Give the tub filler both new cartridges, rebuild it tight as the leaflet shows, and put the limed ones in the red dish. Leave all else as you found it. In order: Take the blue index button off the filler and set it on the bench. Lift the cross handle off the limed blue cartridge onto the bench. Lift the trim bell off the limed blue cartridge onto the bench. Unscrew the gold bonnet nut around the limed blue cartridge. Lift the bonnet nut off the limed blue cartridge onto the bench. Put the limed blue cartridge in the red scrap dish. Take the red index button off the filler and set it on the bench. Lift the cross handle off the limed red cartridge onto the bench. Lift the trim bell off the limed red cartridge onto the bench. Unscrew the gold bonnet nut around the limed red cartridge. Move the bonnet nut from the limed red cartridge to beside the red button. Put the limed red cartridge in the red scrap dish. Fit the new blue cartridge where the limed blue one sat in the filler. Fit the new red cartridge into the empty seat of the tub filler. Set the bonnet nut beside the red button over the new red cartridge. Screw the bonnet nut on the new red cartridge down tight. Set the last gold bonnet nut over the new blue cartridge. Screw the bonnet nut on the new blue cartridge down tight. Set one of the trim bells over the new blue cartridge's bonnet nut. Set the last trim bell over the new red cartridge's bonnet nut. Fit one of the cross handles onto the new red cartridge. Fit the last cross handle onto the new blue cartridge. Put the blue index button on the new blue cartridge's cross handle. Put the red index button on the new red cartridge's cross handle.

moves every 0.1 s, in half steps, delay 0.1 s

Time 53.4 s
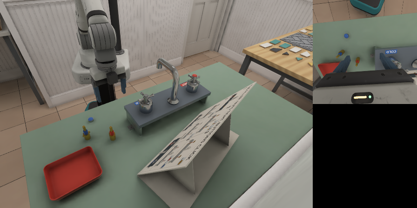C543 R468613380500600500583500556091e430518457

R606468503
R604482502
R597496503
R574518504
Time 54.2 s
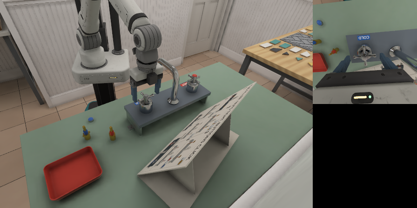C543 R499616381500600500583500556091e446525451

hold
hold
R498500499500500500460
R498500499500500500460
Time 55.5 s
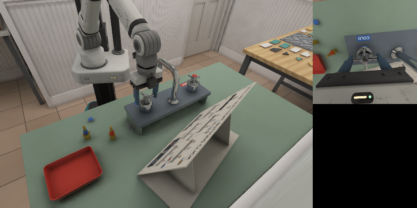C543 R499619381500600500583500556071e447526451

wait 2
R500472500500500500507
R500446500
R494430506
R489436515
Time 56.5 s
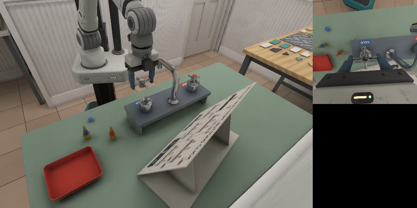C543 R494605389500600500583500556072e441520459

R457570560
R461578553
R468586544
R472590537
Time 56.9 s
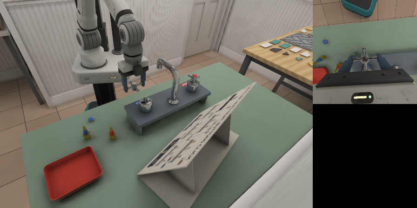C543 R485621401500600500583500556072e436516465

R478594531
R482594524
R490582514
R496566507
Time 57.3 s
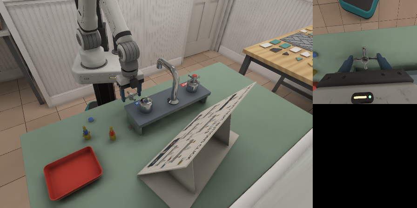C543 R480641407500600500583500556072e439518461

R499542502
R500524500
hold
hold
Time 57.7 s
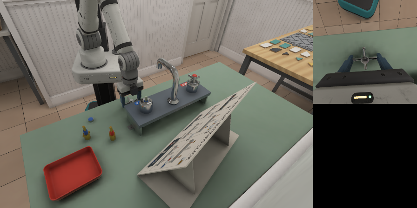C543 R480649407500600500583500556072e442521457

hold
R500502500500500500518
hold
hold
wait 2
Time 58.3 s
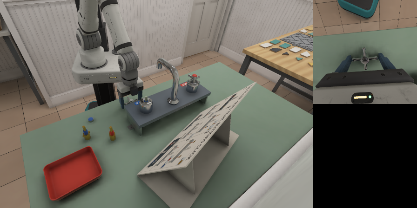C543 R480650407500600500583500556088e442521456

hold
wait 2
R500474500500500500484
R501446498
R508426488
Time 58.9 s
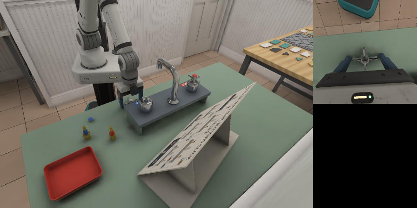C543 R480648407500600500583500556088e442521457

R518420474
R532424456
R543432442
R550444432
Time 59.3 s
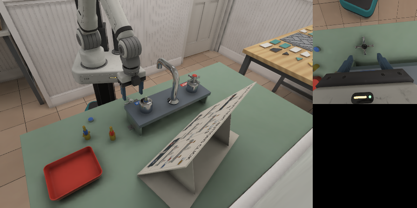C543 R484631402500600500583500556074e438518462

R553452428
R550464432
R544478438
R529504459
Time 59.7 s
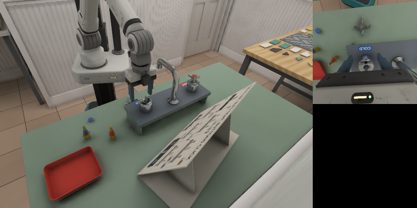C543 R495621387500600500583500556074e444523454

R514526481
R506540495
R500542500
R500530500
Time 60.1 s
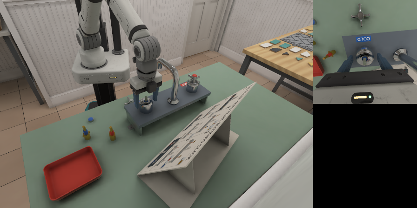C543 R499625381500600500583500556074e448528449

hold
hold
R500498500500500500460
R500500500500500500460
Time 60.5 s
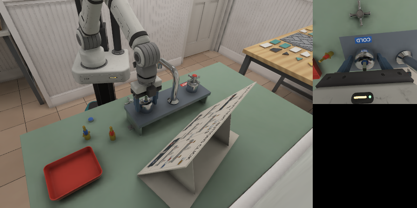C543 R499628381500600500583500556074e448529448

R500500500500500500460
R500500500500500500460
R500500500500500500460
R500500500500500500490
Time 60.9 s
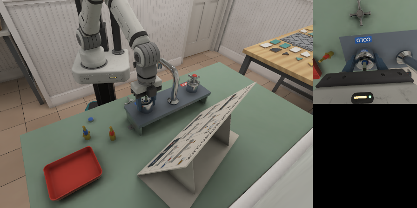C543 R499628381500600500583500556056e449529448

R499500502500500500490
R499498502500500500490
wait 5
R500472500500500500507
R500440500
R498412499
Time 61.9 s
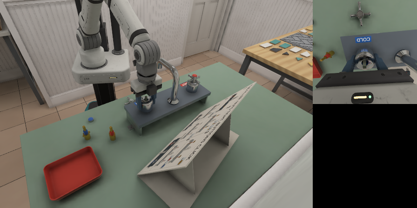C543 R499625381500600500583500556056e448528449

R498400499
R491396501
R482400503
R465422504
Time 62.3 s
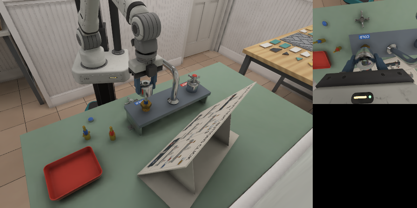C543 R498604382500600500583500556056e444524453

R450452506
R433492509
R422522510
R422550508
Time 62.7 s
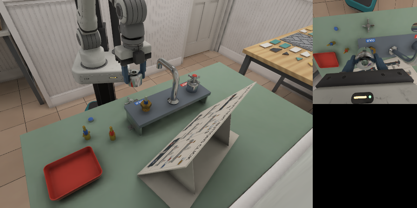C543 R486597383501600500583499556056e437519458

R427568507
R435582507
R441588507
R452594506
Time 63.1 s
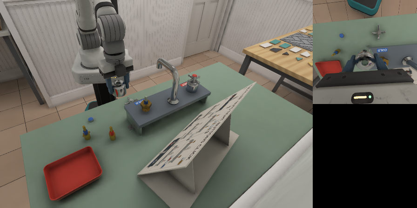C543 R471612384501600500583499556056e431517460

R461598505
R467600505
R476598503
R487588502
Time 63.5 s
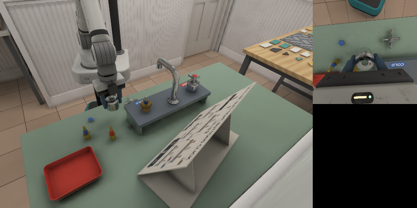C543 R463633385500600500583500556056e431519454

R493572502
R498546501
R500524500
R500510500
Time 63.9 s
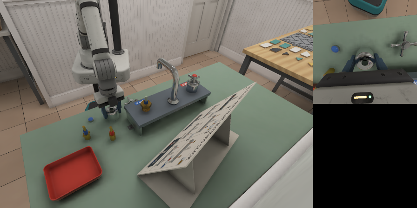C543 R462647385500600500583500556056e434524447

hold
R500502500500500500507
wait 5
R500500500500500500518
hold
hold
hold
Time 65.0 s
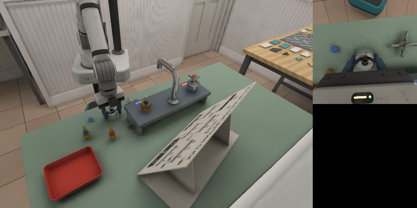C543 R462647385500600500583500556058e434524447

hold
hold
hold
hold
R500472500
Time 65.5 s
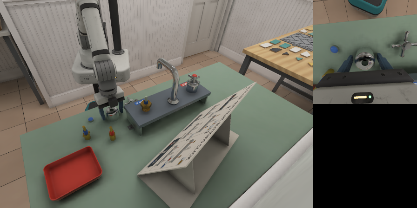C543 R462647385500600500583500556074e434524446

R500444500500504500484
R506424502500526500500
R513418500500552500500
R521426498500568500500
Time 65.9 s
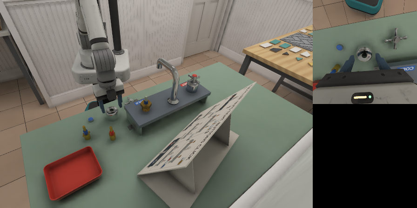C543 R462635385500600500589500545061e432521452

R528440496500574500500
R537454495500576500500
R541462496500578500500
R543468496500578500500
